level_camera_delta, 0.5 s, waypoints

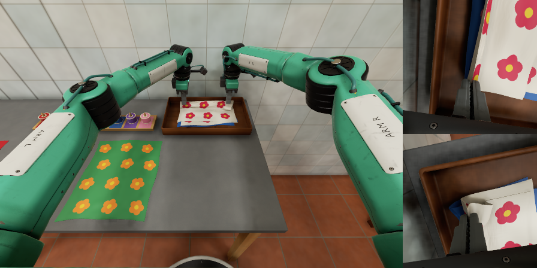R 126 459 662, 0 100 0, 0 0 -100, 2. L -80 464 659, -1 100 0, 1 0 -100, 2. Base. Head 0 46. Camera 512, 0 72 69, 100 0 0

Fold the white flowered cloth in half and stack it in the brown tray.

R501508503500500499498 L500508503500500500499 B500500500
